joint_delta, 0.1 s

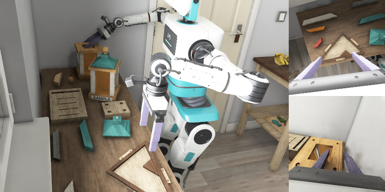R joints 112 99 -123 100 -84 25 -13, 533 -525 183, 82 12 -56, 15 -99 0, 62. L joints 49 98 -37 108 98 -97 15, 344 499 235, 6 0 -100, 2 -100 0, 128. Torso joints 379. Base. Camera 553 1229 816, -21 -84 -49, -98 20 8

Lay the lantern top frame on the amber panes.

R500498500498501506499502 B500500500
